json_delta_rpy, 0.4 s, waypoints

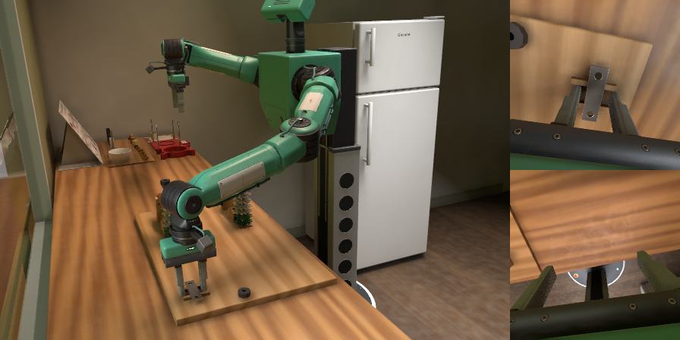R 494 -86 310, 0 0 -100, 0 -100 0, 110. L 628 724 37, -2 -1 -100, 100 6 -2, 38. Base. Camera 768 1620 580, -30 -91 -30, -94 33 -4

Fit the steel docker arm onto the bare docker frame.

{"right": {"position": {"x": 0.1, "y": -0.2, "z": 0.1}}, "left": {"position": {"x": 0.4, "y": -0.7, "z": 0.4}, "grip": 0.03}}
